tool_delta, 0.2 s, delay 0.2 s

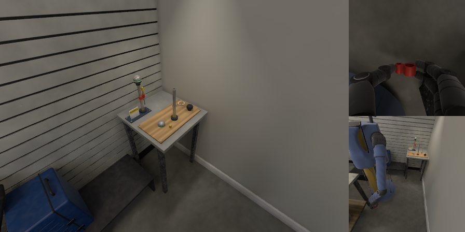R 249 1391 -434, 0 100 -3, -17 -3 -99, 46, tips 0 -39 176, 15 29 178, -15 30 178. Base. Head 11 40. Camera 1464, 0 64 76, 100 0 0

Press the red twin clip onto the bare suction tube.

R508504421503501500485t500509498i500492498m500494499 B500500500
